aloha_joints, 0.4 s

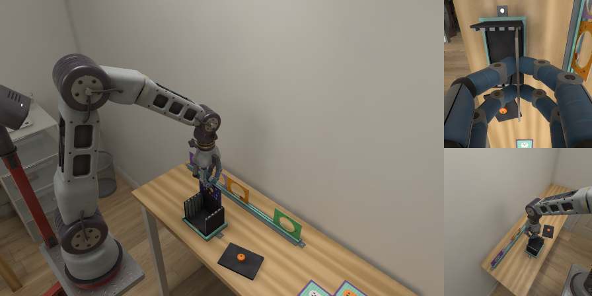R joints 11 9 119 0 51 -10, 715 -79 1009, 0 -1 -100, 100 0 0, 0, tips 18 -7 146, 18 6 146, -18 6 146, -18 -6 146. Torso joints 372. Camera 160 -731 1767, 56 59 -58, 72 -70 -1
[0.183, 0.162, 2.085, -0.008, 0.893, -0.176, 0.00, 0.018, -0.007, 0.146, 0.018, 0.006, 0.146, -0.018, 0.006, 0.146, -0.018, -0.006, 0.146, 0.372]

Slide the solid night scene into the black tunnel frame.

[0.183, 0.216, 2.135, -0.010, 0.786, -0.173, 0.00, 0.018, 0.011, 0.136, 0.018, -0.020, 0.130, -0.018, -0.021, 0.130, -0.018, 0.020, 0.130, 0.372]
